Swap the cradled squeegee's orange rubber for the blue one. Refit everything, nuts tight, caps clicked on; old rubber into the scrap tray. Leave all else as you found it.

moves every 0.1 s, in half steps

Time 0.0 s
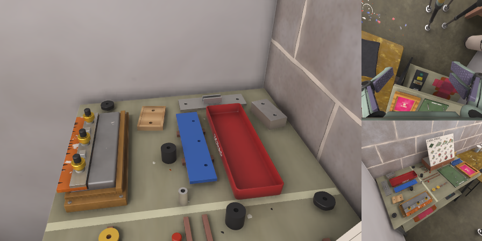C536 R375557159500600500452500588120e373539238

hold
B502499502
B508497506
B517494513
B526491520
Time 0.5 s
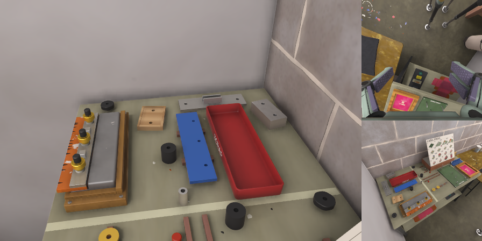C536 R380557163500600500450500587120e376539241

B534488526
B541486531
B547484536
B552483540
B557482543
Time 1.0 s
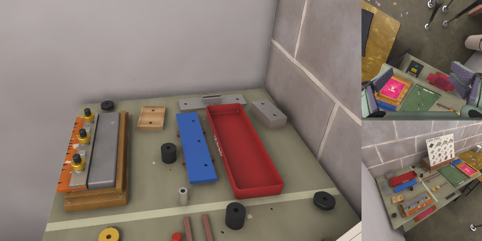C536 R405557185500600500439500579120e389539260

B561480546
B563480548
B565479550
B566479551
B566479550
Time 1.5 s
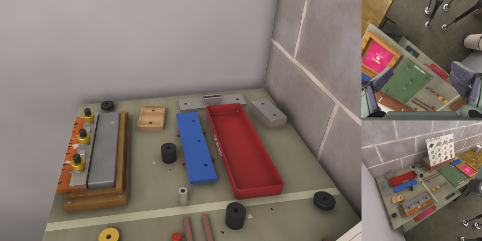C536 R435557222500600500425500566120e405539292

B564480549
B560481546
B556482543
B551483539
B545485534
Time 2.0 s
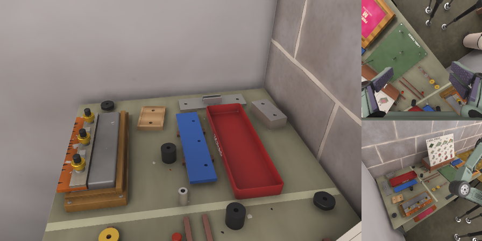C536 R456557259500600500415500553120e415539325

B538487529
B531489525
B524491519
B516494512
B508497506
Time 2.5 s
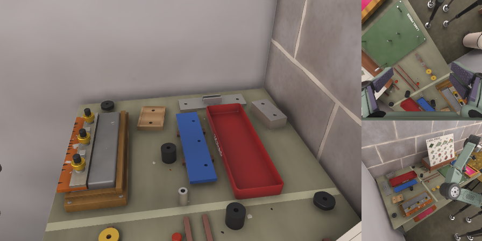C536 R463557276500600500411500546120e417539341

hold
hold
hold
hold
R500504519500496500500e482500508
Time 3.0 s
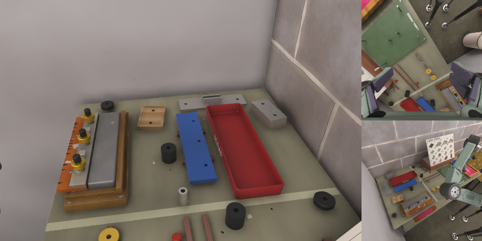C536 R463557276500600500411500546120e417539341

R502506544500490500500e452492514
R504512581500482500500e409478518
R504516611500476500500e398492524
R502518626500472500500e401496519
R506520629500472500500e418502513
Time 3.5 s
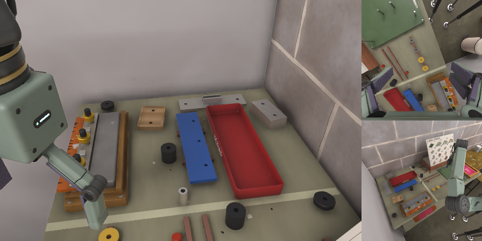C536 R464561299500600499405500530120e396537346

R506520629502472499500e437514513
R504520623502472499500e447506505
R504520625502472499500e449494498
R505518627502472499500e466500499
R506518625502472499500e482512504
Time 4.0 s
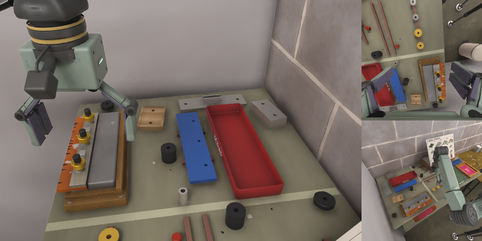C536 R465567338500600499400500501120e382538347

R507520620502472499500
R504516592502480499500
R503510558502488499500
R503504527504494499500
hold
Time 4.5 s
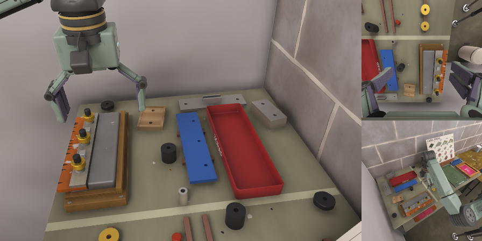C536 R466570356500600500401500487120e382541349

hold
R502498499500500500500
hold
R496506499500500500460
R485516501500500500460
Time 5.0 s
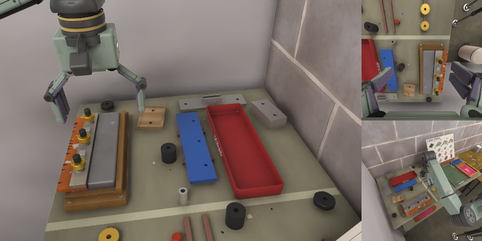C536 R465571355500600500401500487119e381541349

R468532506500500500460
R448552509500500500460
R436564511500500500460e422512493
R432568510500500500460e418508488
R444554508500500500460e436518492
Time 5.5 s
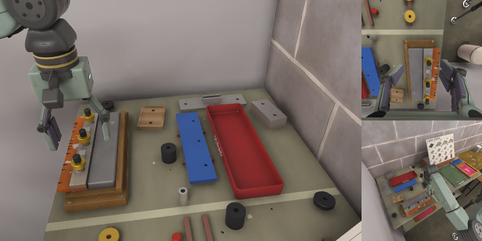C536 R450586358500600500401500487078e364546348

R462538506498500501460
R478528503498500501460
R492520501500498500460
R498514501500498500466
R500510500
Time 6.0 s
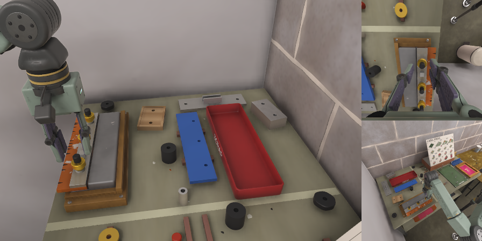C536 R446592359500600500401500486033e358550348

R502506499
hold
R500500500
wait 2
R501512502
R501524502501502502500
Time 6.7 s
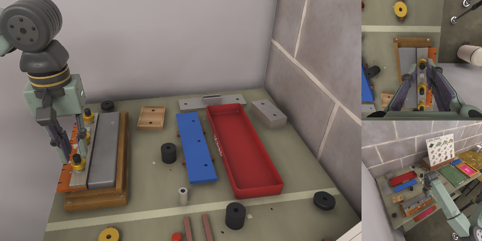C536 R446593359500600500401500486021e358551348

R501526502
R500518500500500500500
R500510500
hold
hold
R500502500500500500479
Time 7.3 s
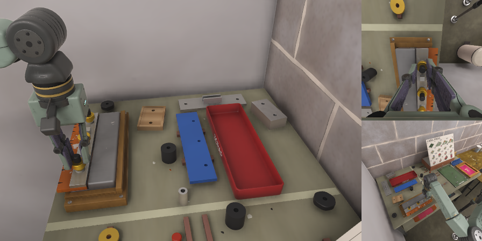C536 R446598359500600500401500487021e358553348

hold
hold
hold
hold
hold
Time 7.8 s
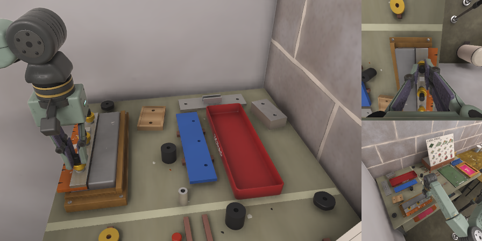C536 R446598359500600500401500487013e358553348

hold
hold
R500502500506500500500
R499502498515500501500
R499502498520500502500
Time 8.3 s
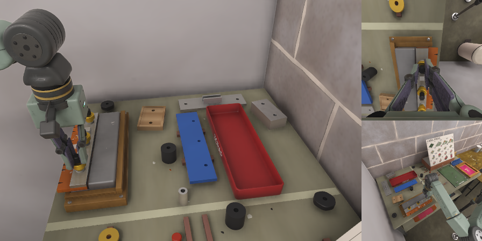C536 R446597359499600506401500487013e357551348

R499504498518500502500
R500504500511500502500
R500502500501500502500
R501500502491500499500
R501498502482500498500
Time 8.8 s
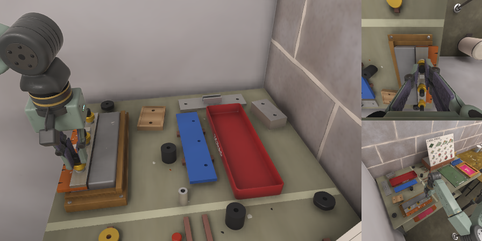C536 R446597359498599511401500487013e358549347

R499494503482500498500
R499492503487500498500
R501492502491500499500
hold
hold
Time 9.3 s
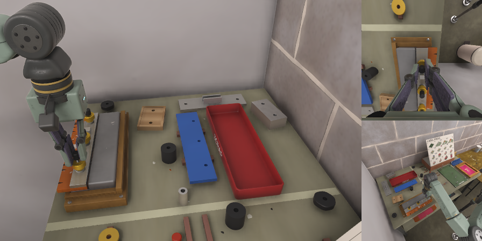C536 R446596359500600500401500487013e358552348

R500500500500500500500
hold
R500498500
R500492500
R513486506
R534488520
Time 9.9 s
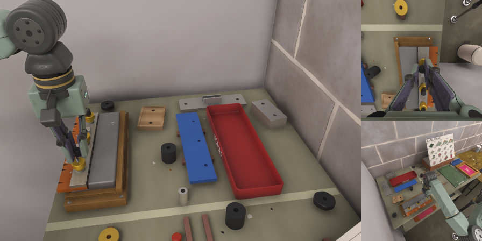C536 R448593360500600500401500487013e359551348

R550502530
R555524532
R542538526
R521542512
R505534503
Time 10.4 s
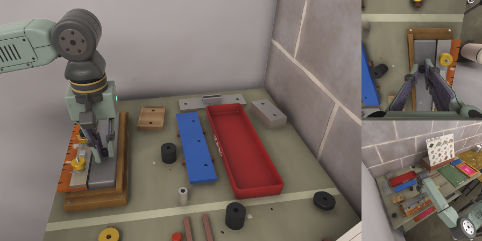C536 R458601366499600500401499487013e370553352

R500522500
R498514501
R498510501
R500506500
hold
hold
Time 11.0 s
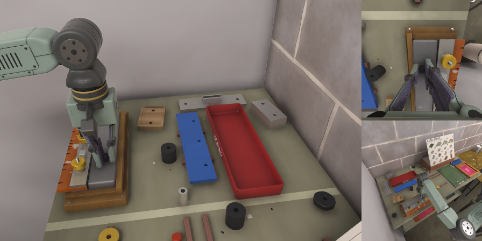C536 R458604366500600500401500487013e370555352

R500502500500500500511
hold
hold
hold
hold
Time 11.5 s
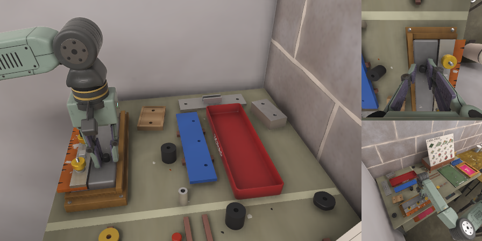C536 R458604366500600500401500487023e370555352

hold
R497498499500500500497
R497486499
R500472500
R500460500
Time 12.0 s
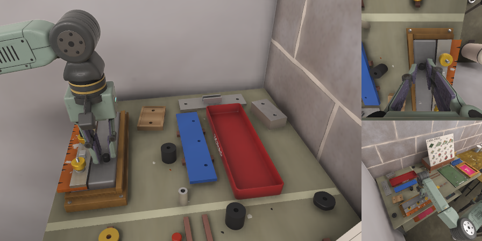C536 R458600366500600500401500487021e370554352

R486460515
R457462542
R436468560
R433476563
R447488550
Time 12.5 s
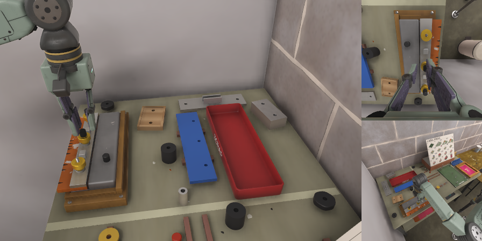C536 R444591379500600500401500487021e363551349

R477504520
R495510504
R502510499
hold
hold
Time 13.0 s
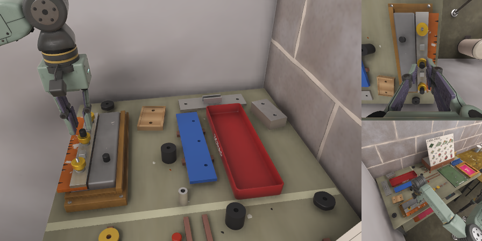C536 R443593380500600500401500487021e361552349

hold
R500514500
R500526500
R500524500
R500516500
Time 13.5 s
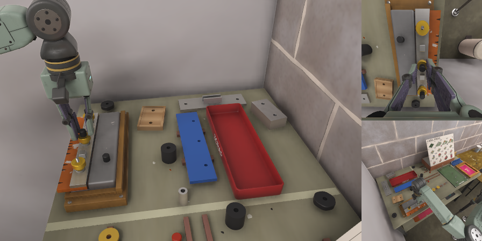C536 R443597380500600500401500487021e360554349

R500510500
R500506500
hold
R500502500500500500480
hold
hold
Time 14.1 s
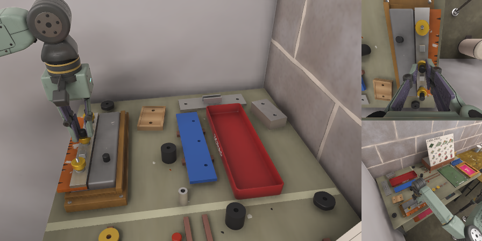C536 R443598380500600500401500487015e360554350

hold
hold
hold
hold
hold
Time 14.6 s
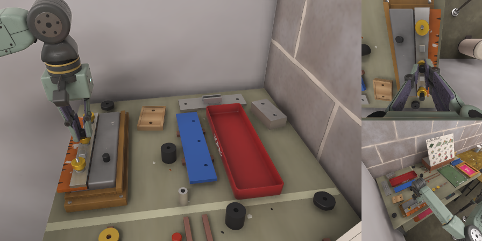C536 R443598380500600500401500487013e360554350

R502502499504500501500
R501502497515500501500
R501502497522500501500
R501504497520500502500
R501504497509500503500
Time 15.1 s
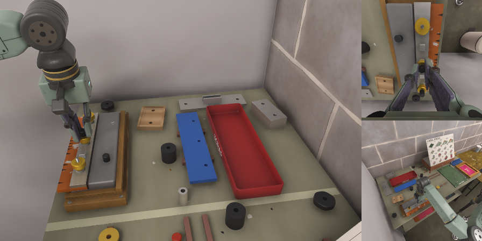C536 R443597380499599512401500487013e358552348

R502504499500500500500
R500502500491500499500
R501498502482500498500
R501494502480500498500
R500490500485500499500
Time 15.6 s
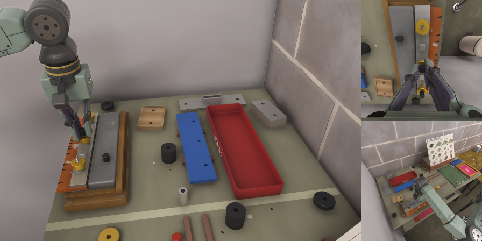C536 R443597380499600504401500487013e360553349

R500492500491500499500
hold
hold
R500494500
R505488503
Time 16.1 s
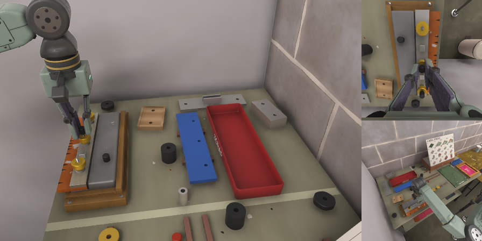C536 R443595380500600500401500487013e360553349

R523486513
R545492527
R556512534
R553534531
R531542517
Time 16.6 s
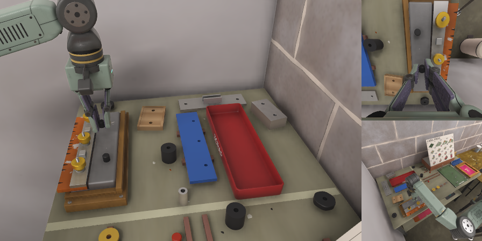C536 R453596386499600499401499487013e373553352

R511538507
R500528500
R497518499
R498512501
R500508500
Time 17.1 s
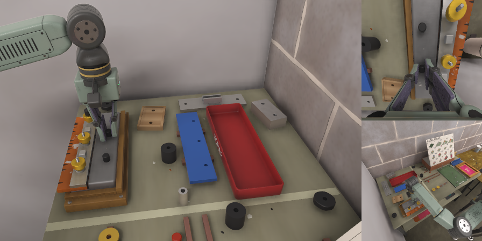C536 R455604387500600500401500487013e373557353

R500504500
hold
hold
R500502500500500500511
hold
hold
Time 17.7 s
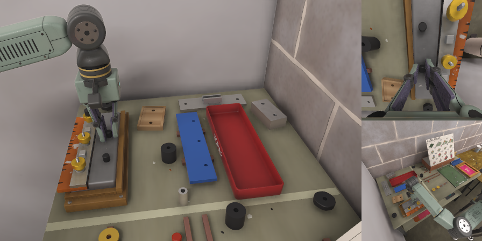C536 R455604387500600500401500487018e373557353

hold
hold
hold
R498498501
R498486501
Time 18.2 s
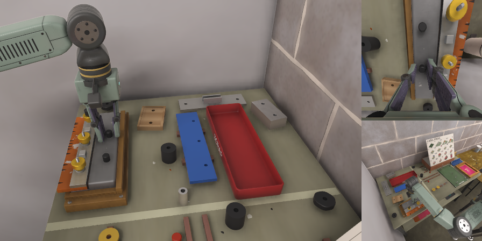C536 R455603387500600500401500487024e373557353

R500472500
R500460500500500500497
R484458514
R457462540
R438468559
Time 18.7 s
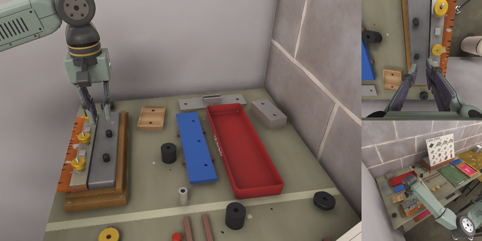C536 R449593393500600500401500487021e372552352

R431476565
R448490547
R476504523
R496510506
R502510499
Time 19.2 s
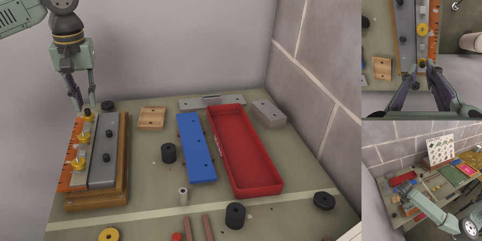C536 R440592401500600500401500487021e369552351

hold
hold
hold
R499514498
R499526498
R498526501
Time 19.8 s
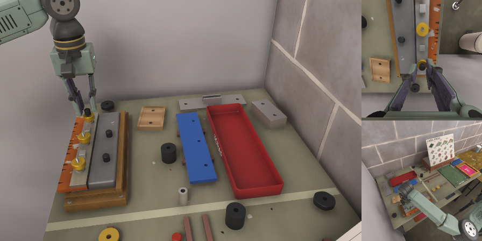C536 R440595401500600500401500487021e368554351

R500516500
R500510500
hold
hold
R500502500500500500490
R500502500500500500490
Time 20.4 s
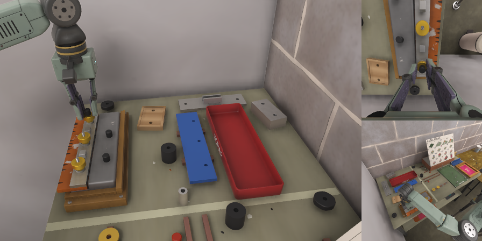C536 R440598401500600500401500487020e367555351

R500502500500500500490
R500502500500500500485
hold
hold
hold
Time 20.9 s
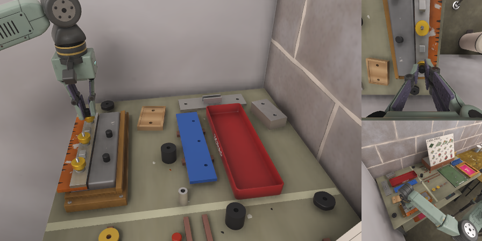C536 R440598401500600500401500487013e367555351

hold
R500502500506500500500
R501502497515500501500
R501502497520500502500
R501504497520500502500
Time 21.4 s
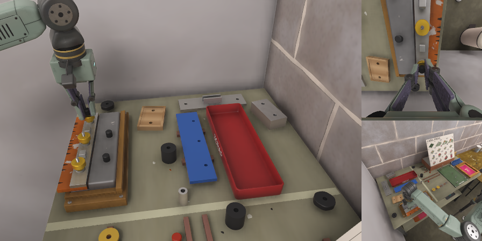C536 R440597401499600510401500487013e364553350

hold
R500502500500500500500
R501500502489500499500
R501498502483500499500
R501494502482500498500
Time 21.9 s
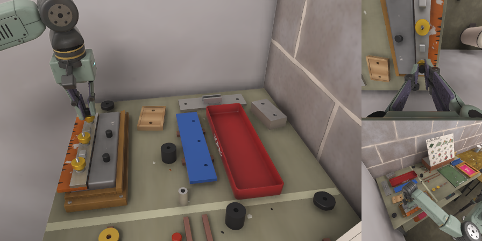C536 R440597401499600507401500487013e365553351

R501490502487500498500
R501492502491502499500
hold
hold
hold
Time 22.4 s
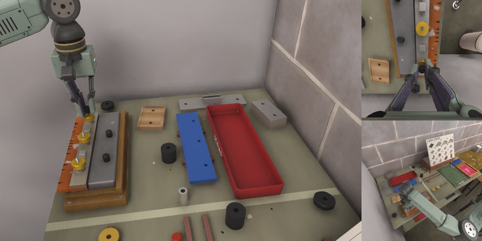C536 R440596401500600500401500487013e367554351

R500494500
R503488503
R523486513
R544492525
R555512532
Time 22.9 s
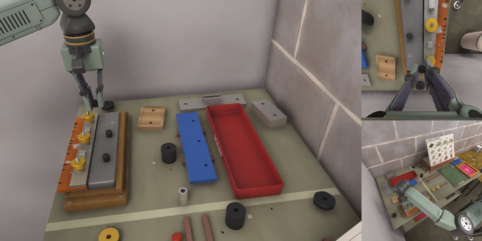C536 R445593404500600500401500487013e374553352

R553532531
R534542518
R511540507
R500530500
R500518500
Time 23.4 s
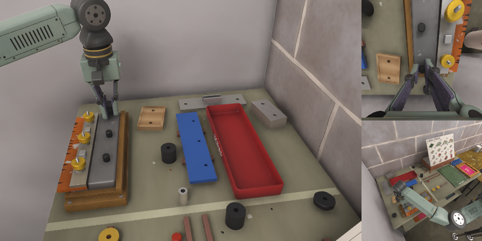C536 R452603408500600500401500487013e382557354

R500512500
R500508500
hold
hold
R500502500500500500511
hold
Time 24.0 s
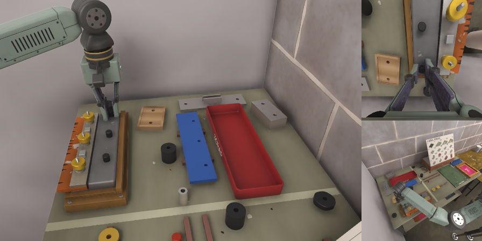C536 R453604408500600500401500487014e382558354

hold
R498504501
hold
hold
R498498501
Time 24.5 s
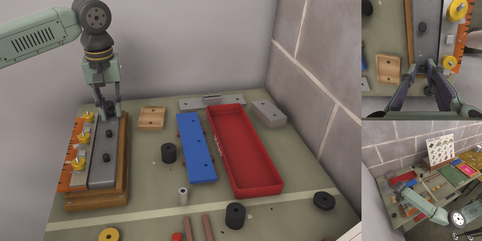C536 R453604408500600500401500487023e382558354

R498486501
R500470500500508500512
R500458500500522500500
R487458492500546500500
R465466478500576500500
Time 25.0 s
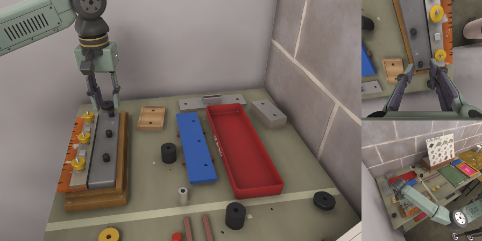C536 R450595407500600500401500513036e382554353

R448476471500594500500
R443480469500600500500
R458492474500586500500
R479506488498560501500
R495512497498534501500
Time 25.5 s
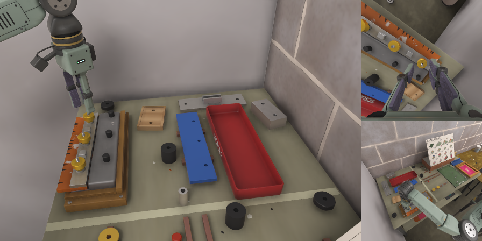C536 R440593401500600500436500577036e368554351

R502510499
R500506500
hold
hold
hold
R500512500
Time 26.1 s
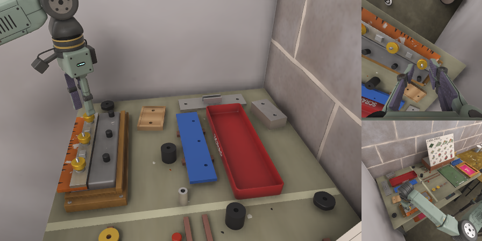C536 R440594401500600500438500578036e368555352

R500524500
R499526503
R498520501
R500514500
R500508500500500500481
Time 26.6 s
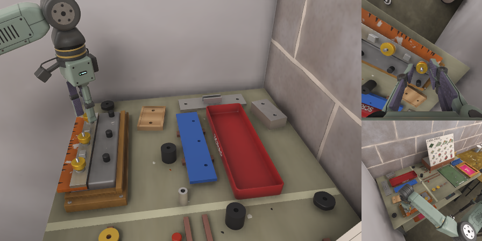C536 R440600401500600500438500578036e366558352

hold
hold
hold
hold
hold
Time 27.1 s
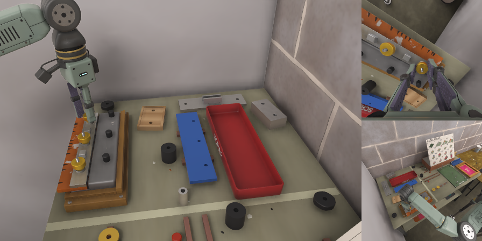C536 R440600401500600500438500578026e366558352

R500500500500494500500
R500500500500454500500
R500500500500410500500
R501500502500390500500
R501500502500388500500
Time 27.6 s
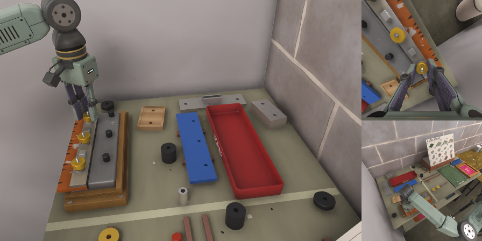C536 R440600401500600500406500534026e366557352

R501500502500386500500
R500500500500386500500
R498500501500390500500
R498500501500386500500
R498500501500386500500
